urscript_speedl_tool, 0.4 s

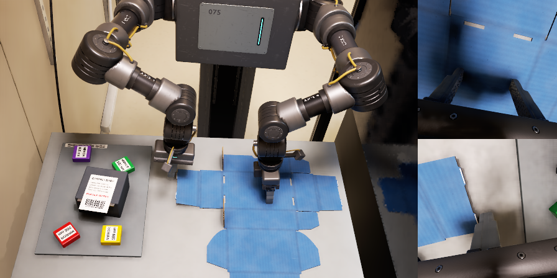R -51 1159 847, -10 100 0, -100 -10 0, 0. L 239 1176 812, 10 99 0, 0 0 -100, 76. Base. Camera 1191, 4 76 65, 100 -5 0

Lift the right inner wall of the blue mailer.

speedl(in_tool([-0.001, -0.016, 0.042, 0.00, 0.00, 0.00]), a=5) # right
rq_move(255) # right
speedl(in_tool([0.000, 0.000, 0.000, 0.00, 0.00, 0.00]), a=5) # left
rq_move(79) # left
set_base([0.000, 0.000, 0.000])
